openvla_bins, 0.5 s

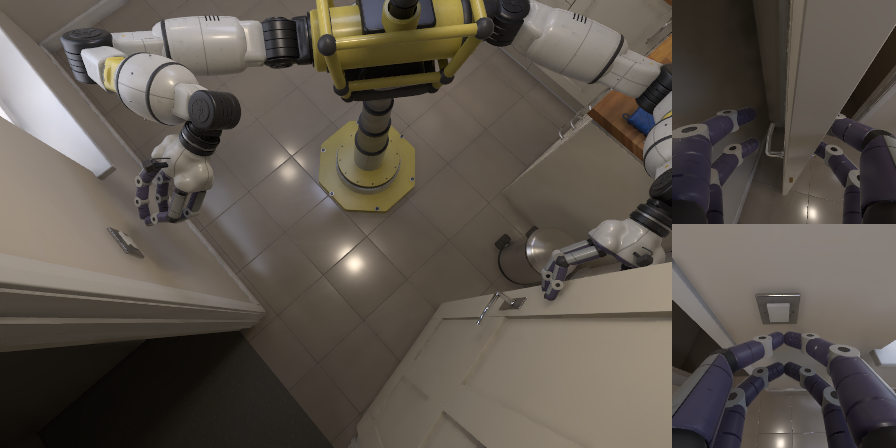R -461 -28 1030, -58 65 48, -66 -72 18, 0, tips 29 -11 234, 29 11 234, -29 11 234, -29 -11 234. L 586 195 986, -49 79 36, -81 -57 14, 91, tips 29 59 234, 29 -58 234, -29 -58 234, -29 57 235. Camera 2232, -1 -24 -97

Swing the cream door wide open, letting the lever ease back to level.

128 128 128 128 128 128 1 128 127 128 128 128 128 128 129 128 128 128 128 180 173 117 128 131 142 114 128 128 128 128 128 128 128 128 128 128 129 128
